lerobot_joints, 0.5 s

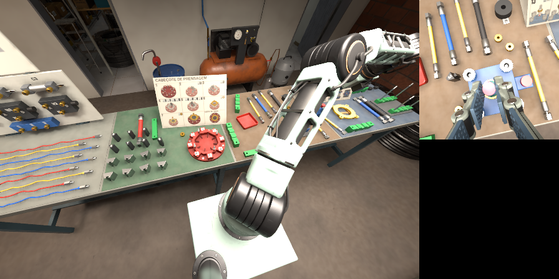R joints 44 54 -48 59 64 78 91, 406 -580 264, 44 -2 -90, -1 -100 1, 18. Torso joints 440. Base. Camera -13 120 705, 56 -15 -82, -26 -97 0
{"j1.pos": 44.3, "j2.pos": 54.4, "j3.pos": -47.8, "j4.pos": 59.0, "j5.pos": 63.8, "j6.pos": 77.9, "j7.pos": 91.2, "grip.pos": 13, "t1.pos": 440.0, "forward.pos": 0.0, "left.pos": 0.0, "turn_left.pos": 0.0}

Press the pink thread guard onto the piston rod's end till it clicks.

{"j1.pos": 44.4, "j2.pos": 54.3, "j3.pos": -47.9, "j4.pos": 57.9, "j5.pos": 62.5, "j6.pos": 78.9, "j7.pos": 92.8, "grip.pos": 6, "t1.pos": 439.4, "forward.pos": 0.0, "left.pos": 0.1, "turn_left.pos": 0.0}
